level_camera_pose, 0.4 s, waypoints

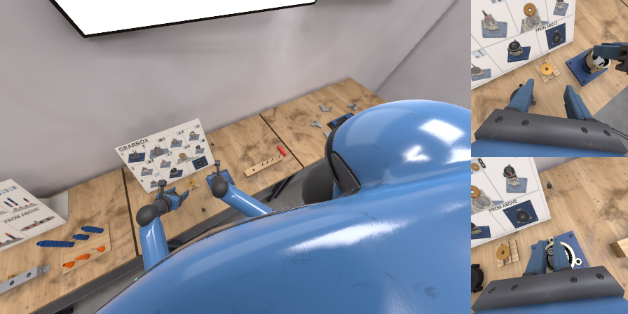R -104 777 355, -19 75 64, 96 0 29, 18. L -270 745 242, 15 77 63, 97 0 -23, 60. Base. Camera 881, 0 86 51, 100 0 0
R474694339481575564596500529018 L433686311515577563597500477060 B500500500

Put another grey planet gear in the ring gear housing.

R474688344478579557593535487034 L433686311516576563597500476059
